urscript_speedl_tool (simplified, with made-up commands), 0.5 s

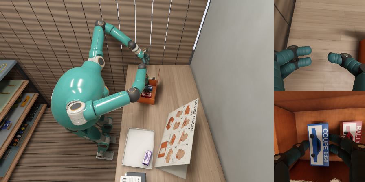R 86 973 898, 23 97 8, -19 12 -97, 36, tips 0 -27 146, 12 26 147, -12 26 146. L 100 897 1143, 63 77 -3, -3 -1 -100, 28, tips 0 23 130, 12 -22 130, -12 -22 130. Base. Camera 1030, -1 75 66, 100 1 0

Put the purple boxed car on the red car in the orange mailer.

right: speedl(in_tool([0.000, 0.000, 0.000, 0.00, 0.00, 0.00]), a=5)
right: rq_move(148)
right: set_thumb([0.000, -0.016, 0.000])
right: set_index([0.000, 0.017, 0.000])
right: set_middle([0.000, 0.015, 0.000])
left: speedl(in_tool([0.000, 0.000, 0.000, 0.00, 0.00, 0.00]), a=5)
left: rq_move(199)
left: set_thumb([0.000, 0.000, 0.000])
left: set_index([0.000, 0.000, 0.000])
left: set_middle([0.000, 0.000, 0.000])
set_base([0.000, 0.000, 0.000])
